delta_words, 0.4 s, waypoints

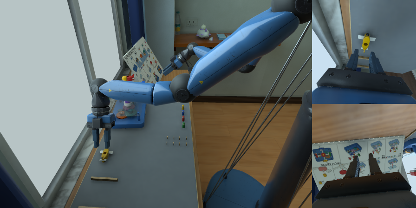R 39 534 1173, -75 66 2, -3 0 -100, 30. L -236 554 558, -4 91 -42, 99 0 -11, 34. Base. Camera 1502, -2 55 83, 100 4 0

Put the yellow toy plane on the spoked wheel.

R right 0 L right 2 down 41 near 2 ccw 1 B500500500
